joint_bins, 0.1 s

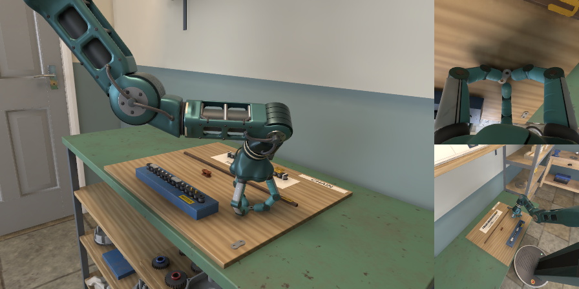R joints 38 29 60 37 -104 70, 457 -212 10, 0 0 -100, -25 -97 0, 20, tips 0 -18 136, 16 9 136, -16 9 136. Torso joints 750. Base. Camera -4 -648 368, 60 74 -30, 78 -62 3

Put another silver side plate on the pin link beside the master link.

128 127 134 129 124 131 8 128 128 128 128 128 128 128 128 128 128 128 128 128
